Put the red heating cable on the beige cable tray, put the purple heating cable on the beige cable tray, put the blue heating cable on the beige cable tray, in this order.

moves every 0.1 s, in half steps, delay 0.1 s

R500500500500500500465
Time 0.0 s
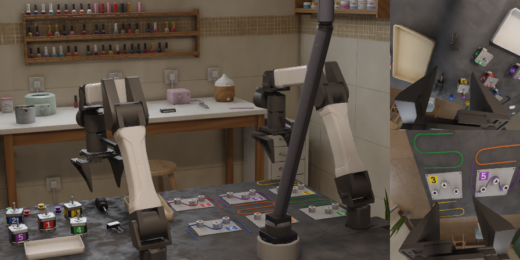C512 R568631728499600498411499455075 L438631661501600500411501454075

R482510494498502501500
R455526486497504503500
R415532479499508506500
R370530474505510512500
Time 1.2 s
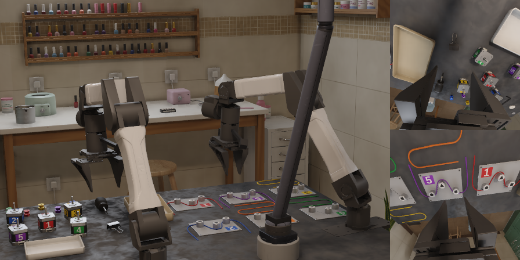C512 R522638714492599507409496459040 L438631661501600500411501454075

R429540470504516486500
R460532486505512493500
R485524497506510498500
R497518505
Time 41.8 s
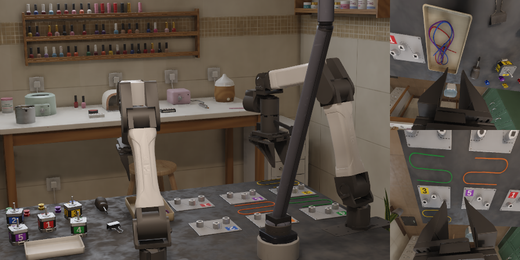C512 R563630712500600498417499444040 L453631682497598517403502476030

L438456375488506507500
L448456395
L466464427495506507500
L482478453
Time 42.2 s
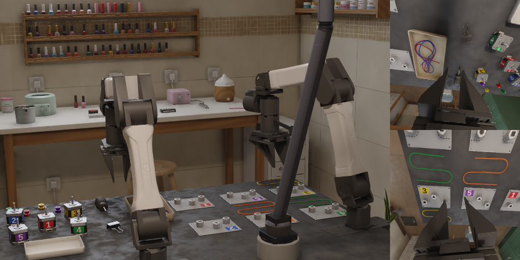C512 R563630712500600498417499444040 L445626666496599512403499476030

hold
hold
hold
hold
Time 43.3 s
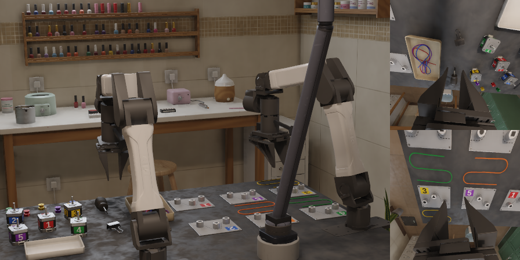C512 R563630712500600498417499444040 L444625664495599512402498478030

done
